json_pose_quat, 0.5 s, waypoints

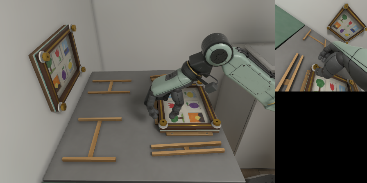R 505 395 867, 3 1 -100, 79 61 3, 35, tips 20 28 148, 31 83 150, 8 82 150, -14 49 80. Base. Camera 186 765 1306, 63 -52 -58, -66 -75 -4
{"arm": {"position": [0.505, 0.395, 0.867], "rotation": [0.009, 0.443, 0.896, 0.012], "gripper": 0.035, "thumb": [0.020, 0.028, 0.148], "index": [0.031, 0.083, 0.150], "middle": [0.008, 0.082, 0.150], "ring": [-0.014, 0.049, 0.080]}, "base": [0.000, 0.000, 0.000]}

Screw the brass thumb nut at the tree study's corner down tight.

{"arm": {"position": [0.505, 0.395, 0.852], "rotation": [0.005, 0.292, 0.956, 0.014], "gripper": 0.034, "thumb": [0.019, 0.030, 0.148], "ring": [-0.014, 0.048, 0.079]}}
